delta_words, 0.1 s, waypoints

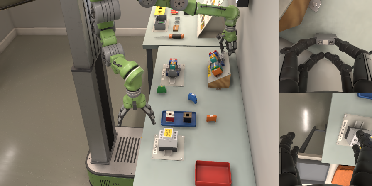R -81 996 1083, 0 100 0, 100 0 4, 126, tips 18 -74 147, 18 74 147, -18 74 147, -18 -74 147. L 458 1095 1756, 0 100 0, -40 0 92, 37, tips 19 25 147, 18 -28 147, -18 -9 147, -18 6 147. Base. Camera 1142, -4 62 79, 100 7 0

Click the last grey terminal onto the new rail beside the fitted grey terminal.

R left 1 ccw 1i500500500m500500500r500500500 L up 1 near 1 close 15t500493498i500511497m500510496r500490495 B500500500
